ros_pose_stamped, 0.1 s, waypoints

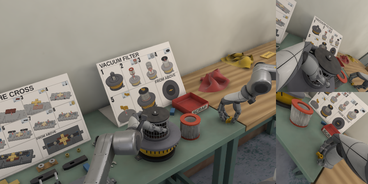R 580 -317 878, 0 0 -100, 95 33 0, 24, tips 15 30 134, 25 71 136, 6 70 135, -11 71 131. L 641 54 997, 0 -93 -38, -100 0 0, 99, tips 9 10 133, 25 -105 136, 7 -105 135, -11 -103 131. Base. Camera -131 652 1677, 72 -49 -49, -59 -81 -5
right_pose: {position: {x: 0.5801, y: -0.3169, z: 0.8777}, orientation: {x: 0.580, y: 0.814, z: -0.001, w: 0.001}}
right_gripper: {position: 0.0243}
right_thumb: {thumb_x: 0.0152, thumb_y: 0.0302, thumb_z: 0.1340}
right_index: {index_x: 0.0253, index_y: 0.0710, index_z: 0.1357}
right_middle: {middle_x: 0.0060, middle_y: 0.0704, middle_z: 0.1351}
right_ring: {ring_x: -0.0111, ring_y: 0.0715, ring_z: 0.1312}
left_pose: {position: {x: 0.6413, y: 0.0540, z: 0.9970}, orientation: {x: 0.587, y: -0.587, z: 0.395, w: 0.393}}
left_gripper: {position: 0.0986}
left_thumb: {thumb_x: 0.0088, thumb_y: 0.0099, thumb_z: 0.1326}
left_index: {index_x: 0.0250, index_y: -0.1051, index_z: 0.1361}
left_middle: {middle_x: 0.0066, middle_y: -0.1046, middle_z: 0.1353}
left_ring: {ring_x: -0.0112, ring_y: -0.1030, ring_z: 0.1314}
base: {forward: 0.0000, left: 0.0000, turn_left: 0.000}

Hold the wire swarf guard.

right_pose: {position: {x: 0.5801, y: -0.3175, z: 0.8779}, orientation: {x: 0.580, y: 0.814, z: -0.001, w: 0.001}}
right_gripper: {position: 0.0242}
right_thumb: {thumb_x: 0.0150, thumb_y: 0.0297, thumb_z: 0.1341}
right_index: {index_x: 0.0253, index_y: 0.0716, index_z: 0.1357}
right_middle: {middle_x: 0.0060, middle_y: 0.0701, middle_z: 0.1351}
left_pose: {position: {x: 0.6416, y: 0.0537, z: 0.9976}, orientation: {x: 0.586, y: -0.585, z: 0.398, w: 0.395}}
left_gripper: {position: 0.0836}
left_thumb: {thumb_x: 0.0083, thumb_y: -0.0106, thumb_z: 0.1366}
left_index: {index_x: 0.0239, index_y: -0.0941, index_z: 0.1369}
left_middle: {middle_x: 0.0066, middle_y: -0.0918, middle_z: 0.1353}
left_ring: {ring_x: -0.0111, ring_y: -0.0995, ring_z: 0.1320}
base: {forward: -0.0004, left: -0.0001, turn_left: 0.000}
